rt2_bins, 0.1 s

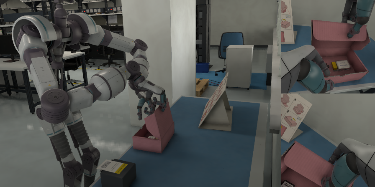R 633 6 208, 8 0 -100, 99 8 8, 18, tips 22 31 153, 23 85 154, 9 54 85. L 503 87 103, -5 -63 -78, -99 -10 14, 5, tips 23 -40 153, 24 -77 154, 9 -55 82. Base. Camera 1155 -1194 714, -44 85 -30, 90 44 -6

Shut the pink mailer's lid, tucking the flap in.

0 126 128 127 128 126 128 250 128 126 128 127 130 128 128 128 128 124 137 131 131 128 123 207 128 131 128 127 125 128 128 128 130 128 128 128
